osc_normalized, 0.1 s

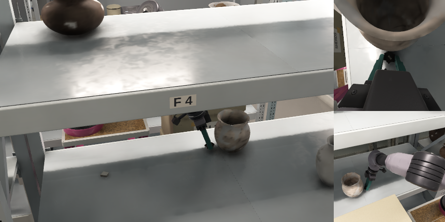R 574 378 30, 5 35 -94, 99 -13 0, 32. Camera 1658 -17 830, -85 18 -50, 22 98 -2

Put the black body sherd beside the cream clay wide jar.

[0.011, 0.028, -0.028, -0.001, 0.001, 0.013, 0.28]
